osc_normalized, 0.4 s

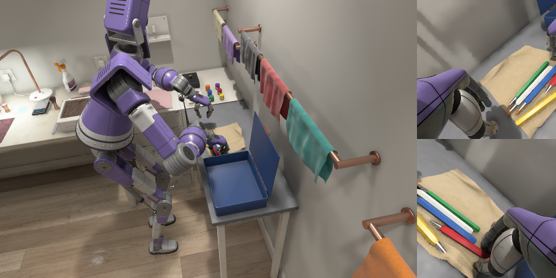R 389 -72 736, 0 0 -100, 97 25 0, 22, tips 15 28 125, 21 65 126, 4 65 126, -13 66 122. L 358 151 809, 0 0 -100, -99 10 0, 26, tips 15 -26 124, 21 -67 125, 4 -67 125, -13 -68 122. Base. Camera 232 -1137 1757, 8 75 -65, 99 -16 -6

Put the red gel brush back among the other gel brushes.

[0.000, 0.000, 0.000, 0.000, 0.000, 0.000, 0.87, 0.000, 0.053, 0.000, 0.000, -0.052, 0.001, 0.000, -0.061, 0.000, 0.000, -0.056, 0.000, 0.000, 0.000, 0.000, 0.000, 0.000, 0.000, 0.45, 0.000, 0.000, 0.000, 0.000, 0.000, 0.000, 0.000, 0.000, 0.000, 0.000, 0.000, 0.000, 0.000, 0.000, 0.000]
